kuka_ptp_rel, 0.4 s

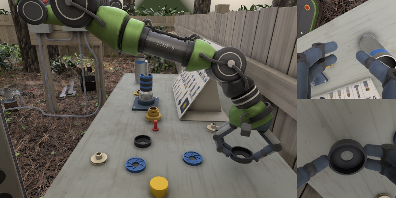R joints 44 8 67 -17 -37 -154, 417 -568 43, 0 0 -100, -50 86 0, 47, tips 0 -32 129, 12 31 131, -12 32 131. L joints -4 -1 103 -16 -65 -154, 521 220 193, 0 0 -100, 94 34 0, 29, tips 0 24 145, 12 -23 147, -12 -23 146. Torso joints 816. Base. Camera -17 -781 365, 53 76 -37, 82 -57 1

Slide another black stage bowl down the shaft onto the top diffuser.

R: PTP_REL {A1 -11.28, A2 -8.61, A3 15.57, A4 -5.35, A5 -10.40, A6 10.31}
R: GRIP(32.1)
L: PTP_REL {A1 -0.05, A2 0.04, A3 -0.05, A4 -0.04, A5 -0.01, A6 0.04}
L: GRIP(29.2)
